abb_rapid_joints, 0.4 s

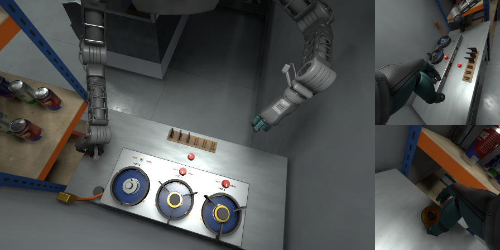R joints 8 20 -12 78 -14 -94 108, 457 -431 40, 1 0 -100, -18 -98 0, 74, tips 15 2 124, 23 91 125, 6 91 125, -10 40 66. L joints 22 61 -23 113 79 -69 -30, 486 286 313, 3 7 -100, -52 85 5, 36, tips 15 -22 124, 24 -72 126, 7 -72 126, -10 -40 66. Torso joints 530. Base. Camera 744 -35 917, -41 7 -91, 8 100 4
T_ROB_R: MoveAbsJ [8.5,20.1,-11.7,77.9,-14.2,-94.2,107.9], vmax, fine, tool0;
T_ROB_R: g_MoveTo 74.0;
T_ROB_R: Set_thumb [15.0,2.1,124.1];
T_ROB_R: Set_index [23.4,90.9,125.1];
T_ROB_R: Set_middle [6.4,91.3,124.9];
T_ROB_R: Set_ring [-10.0,40.0,66.1];
T_ROB_L: MoveAbsJ [21.7,61.0,-23.1,112.7,78.6,-69.3,-29.7], vmax, fine, tool0;
T_ROB_L: g_MoveTo 35.7;
T_ROB_L: Set_thumb [14.8,-21.5,124.5];
T_ROB_L: Set_index [24.2,-72.1,125.8];
T_ROB_L: Set_middle [6.7,-72.4,125.6];
T_ROB_L: Set_ring [-9.9,-40.5,65.6];
Set_torso [530.4];
Set_base [0.0,0.0,0.0];

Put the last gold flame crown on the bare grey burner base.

T_ROB_R: MoveAbsJ [8.6,19.8,-11.8,77.1,-14.3,-93.5,108.2], vmax, fine, tool0;
T_ROB_R: g_MoveTo 61.4;
T_ROB_R: Set_thumb [15.0,9.1,124.1];
T_ROB_R: Set_index [23.4,84.9,125.1];
T_ROB_R: Set_middle [6.4,86.3,124.9];
T_ROB_R: Set_ring [-10.0,40.0,65.8];
T_ROB_L: g_MoveTo 35.4;
T_ROB_L: Set_thumb [14.8,-20.9,124.4];
T_ROB_L: Set_index [24.2,-72.2,125.8];
T_ROB_L: Set_middle [6.6,-72.5,125.6];
T_ROB_L: Set_ring [-9.8,-40.5,65.7];
